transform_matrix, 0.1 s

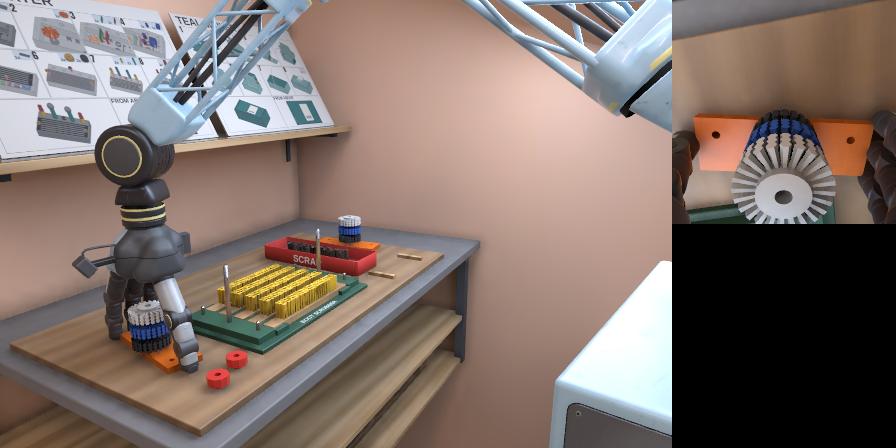R 746 236 33, 0 0 -100, 100 -5 0, 151, tips 0 -89 176, 30 86 179, 0 86 179, -30 85 178. Camera 67 575 376, 66 -72 -24, -74 -67 -2
matrix: 0.049 0.999 0.004 0.746 0.999 -0.049 -0.005 0.236 -0.005 0.004 -1.000 0.033; gripper: 0.151; thumb: 0.000 -0.089 0.176; index: 0.030 0.086 0.179; middle: 0.000 0.086 0.179; ring: -0.030 0.085 0.178

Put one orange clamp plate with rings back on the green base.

matrix: 0.048 0.999 0.004 0.747 0.999 -0.048 -0.006 0.236 -0.006 0.004 -1.000 0.035; gripper: 0.137; thumb: 0.000 -0.075 0.180; index: 0.030 0.080 0.180; middle: 0.000 0.080 0.180; ring: -0.030 0.075 0.181
